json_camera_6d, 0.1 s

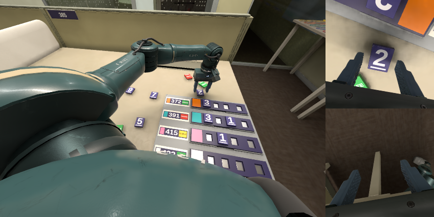R 570 141 335, 1 65 76, -18 75 -64, 72. L 215 -105 652, 1 65 76, -100 -3 4, 57. Base. Head 42 49. Camera 457, 0 -65 -76
{"right": {"position": [0.570, 0.141, 0.335], "rotation": [0.984, 0.130, -0.121, -0.177, 0.749, -0.638], "gripper": 0.072}, "left": {"position": [0.215, -0.105, 0.652], "rotation": [-0.046, 0.761, -0.648, -0.999, -0.030, 0.036], "gripper": 0.057}, "base": [0.000, 0.000, 0.000], "head": [0.736, 0.864]}

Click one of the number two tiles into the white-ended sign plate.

{"right": {"position": [0.570, 0.141, 0.335], "rotation": [0.984, 0.130, -0.121, -0.177, 0.749, -0.638], "gripper": 0.072}, "left": {"position": [0.215, -0.099, 0.659], "rotation": [-0.046, 0.761, -0.647, -0.999, -0.030, 0.036], "gripper": 0.057}, "base": [0.000, 0.000, 0.000], "head": [0.734, 0.863]}
